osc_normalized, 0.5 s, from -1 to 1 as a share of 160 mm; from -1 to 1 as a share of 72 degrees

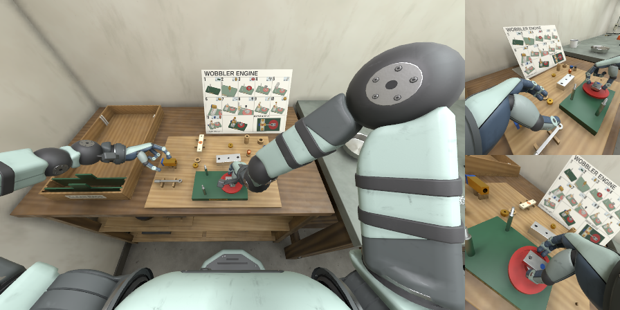R 413 4 72, -3 30 -95, 100 2 -3, 38, tips 13 14 104, 20 64 105, 6 64 105, -8 34 55. L 439 248 141, -25 -68 -69, -94 35 0, 44, tips 13 -11 104, 20 -67 105, 6 -68 105, -8 -33 56. Base. Head 0 53. Camera 128 2 596, 60 0 -80, 0 -100 0

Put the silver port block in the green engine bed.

[0.184, -0.011, 0.192, -0.066, -0.010, 0.018, -0.35, 0.001, -0.049, 0.000, 0.000, 0.052, 0.000, 0.000, 0.051, 0.000, 0.000, 0.000, 0.000, -0.002, -0.002, 0.001, 0.000, 0.000, 0.000, -0.10, 0.000, 0.000, 0.000, 0.000, 0.000, 0.000, 0.000, 0.000, 0.000, 0.000, 0.000, 0.000, 0.000, 0.000, 0.000, 0.000, 0.000]
